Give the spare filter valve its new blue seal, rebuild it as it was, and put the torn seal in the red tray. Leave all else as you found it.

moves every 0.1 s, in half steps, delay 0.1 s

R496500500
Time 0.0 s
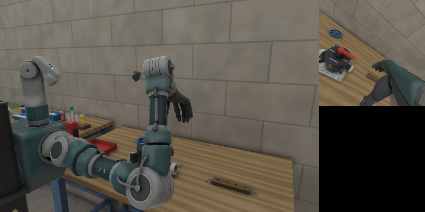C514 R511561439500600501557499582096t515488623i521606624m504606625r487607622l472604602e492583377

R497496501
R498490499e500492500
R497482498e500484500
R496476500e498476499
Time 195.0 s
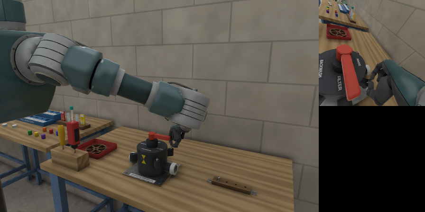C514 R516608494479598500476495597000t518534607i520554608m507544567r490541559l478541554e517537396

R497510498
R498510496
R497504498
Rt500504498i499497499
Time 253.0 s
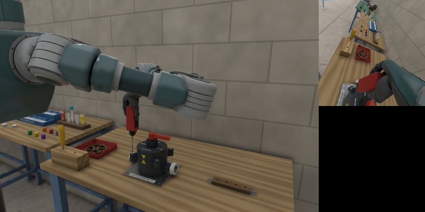C514 R470567483501600501439500579037t505518624i521567624m505573624r487565622l472568609e521528392

R494496499499464502500
R492496498500464500500t515524495i499492498m499491498
R494494499501464498500
R495492497500464500500i499489498
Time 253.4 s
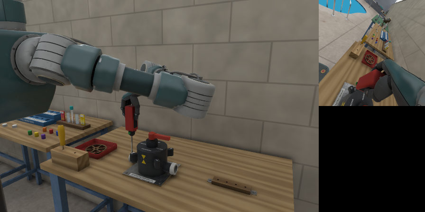C514 R470567483500600501419500559038t516519624i520571625m503573625r487565622l472568609e520529396

R495490497500466500500
R496490500500480500500t504521495i500487497m500493498
R496492500500494500500t500520495
Rt498520495m501494498
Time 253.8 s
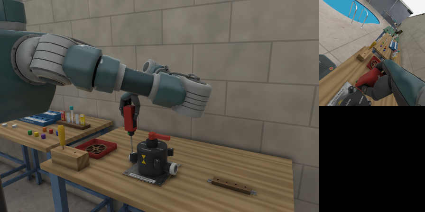C514 R470567483500600501408500538036t524521624i519572626m503571625r487565622l472568609e519530400

Rt496519495
hold
Rt495519496
R497500501
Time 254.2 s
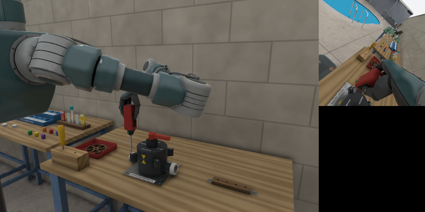C514 R469566482500600501408500538036t523521624i519572626m503571625r487565622l472568609e519530400

R498500499t496520495m501493498
R498500499
Rt497521495i501487497
hold
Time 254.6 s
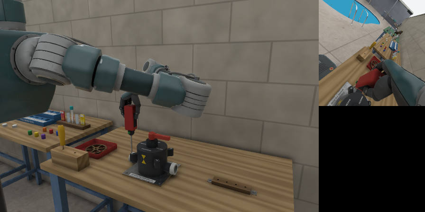C514 R470566483500600501408500538037t519520625i519572625m503572625r487565622l472568609e519530400

hold
R497478498500504500500t500532490i500481495m500488496
R497460494501508498500t502545481i500474491m501484494
R496468479501520498500t502545480i500473491
